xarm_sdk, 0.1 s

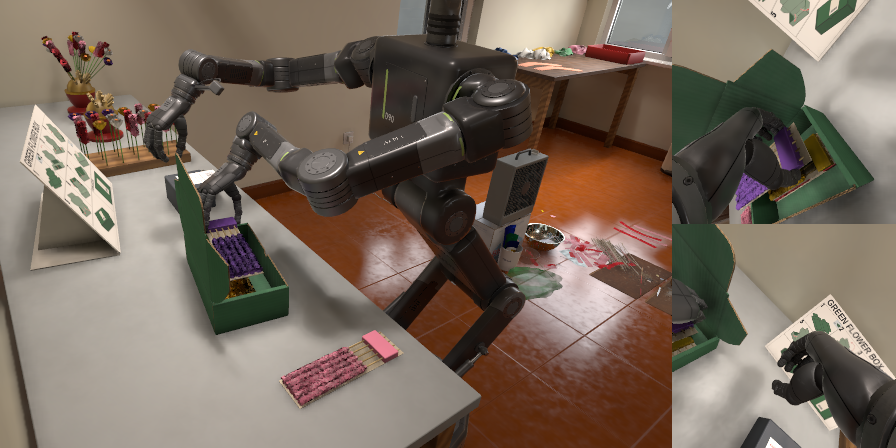R 515 -323 981, 0 0 -100, 94 35 0, 21, tips 15 29 124, 21 65 125, 4 65 125, -13 66 121, -27 68 109. L 449 -128 883, 0 29 -96, -100 0 0, 66, tips 15 -10 124, 21 -90 126, 5 -90 125, -12 -88 121, -27 -87 109. Base. Camera 656 831 1439, -41 -77 -50, -90 44 6
right.set_servo_cartesian([514.8, -323.1, 981.1, 180.0, 0.1, 110.5])
right.set_gripper_position(188)
right.move_thumb(15.2, 28.9, 124.2)
right.move_index(20.7, 65.3, 125.0)
right.move_middle(4.4, 65.1, 125.1)
right.move_ring(-12.7, 66.0, 121.4)
right.move_little(-27.1, 68.0, 109.5)
left.set_servo_cartesian([448.5, -128.4, 882.9, 179.8, 17.0, -90.3])
left.set_gripper_position(581)
left.move_thumb(14.7, -9.5, 124.2)
left.move_index(20.6, -90.2, 125.7)
left.move_middle(4.6, -90.0, 125.1)
left.move_ring(-11.9, -88.4, 120.9)
left.move_little(-27.1, -86.7, 109.4)
base.move(0.0, 0.0, 0.0)

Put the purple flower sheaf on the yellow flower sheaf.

right.set_servo_cartesian([514.9, -323.7, 980.8, 179.9, 0.2, 110.5])
right.set_gripper_position(191)
right.move_thumb(15.4, 28.6, 124.3)
right.move_index(20.7, 65.5, 125.0)
right.move_middle(4.4, 64.5, 124.3)
right.move_ring(-12.7, 65.9, 121.4)
right.move_little(-27.1, 67.9, 109.4)
left.set_servo_cartesian([448.8, -129.1, 861.6, 180.2, 15.7, -90.5])
left.set_gripper_position(450)
left.move_thumb(14.3, -28.6, 121.9)
left.move_index(20.2, -83.0, 126.0)
left.move_middle(4.0, -79.4, 124.0)
left.move_ring(-11.8, -87.4, 121.0)
